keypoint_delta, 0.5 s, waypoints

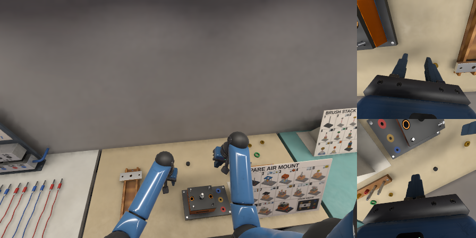R 187 753 381, -19 98 7, -97 -20 13, 0. L -52 846 332, 2 100 0, -98 2 17, 45. Base. Camera 1765, 0 74 67, 100 0 0

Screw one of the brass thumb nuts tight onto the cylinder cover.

R501495509503500501495498503 L428555571499498513491501484 B500500500
